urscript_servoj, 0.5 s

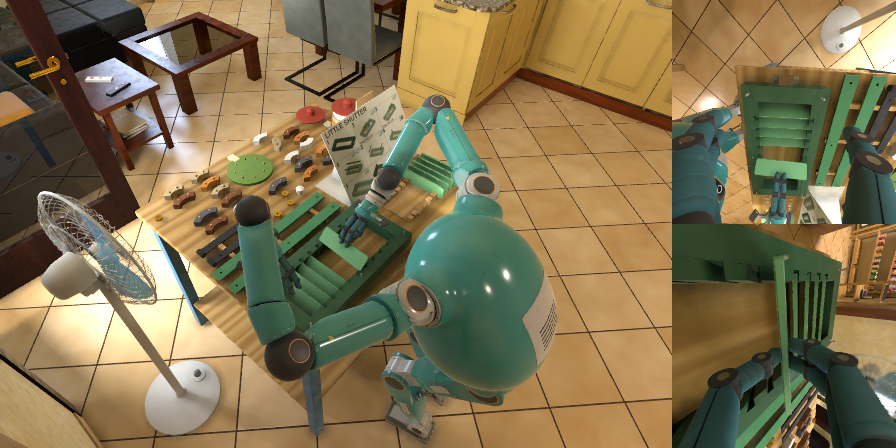R joints 133 71 -99 140 67 -25 34, 380 35 91, 15 74 -66, 7 65 75, 2, tips 0 -9 144, 12 10 146, -12 10 146. L joints 152 101 -90 108 -57 107 38, 411 328 244, -2 -10 -99, 99 -11 -1, 126, tips 0 75 145, 12 -74 147, -12 -74 147. Torso joints 337. Base. Camera -82 760 1122, 38 -55 -74, -82 -57 0
servoj([2.3284, 1.2330, -1.7264, 2.4495, 1.1680, -0.4403, 0.5943]) # right
rq_move(252) # right
set_thumb([0.000, -0.009, 0.144]) # right
set_index([0.012, 0.010, 0.146]) # right
set_middle([-0.012, 0.010, 0.146]) # right
servoj([2.6514, 1.7628, -1.5623, 1.8888, -0.9975, 1.8689, 0.6610]) # left
rq_move(0) # left
set_thumb([0.000, 0.075, 0.145]) # left
set_index([0.012, -0.074, 0.147]) # left
set_middle([-0.012, -0.074, 0.147]) # left
set_torso([0.337])
set_base([0.000, 0.000, 0.0000])

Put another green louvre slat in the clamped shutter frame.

servoj([2.2608, 1.1714, -1.6818, 2.4414, 1.0485, -0.4889, 0.6964]) # right
rq_move(255) # right
set_thumb([0.000, 0.015, 0.131]) # right
set_index([0.012, -0.011, 0.136]) # right
set_middle([-0.012, -0.010, 0.136]) # right
set_base([0.000, 0.000, 0.0001])
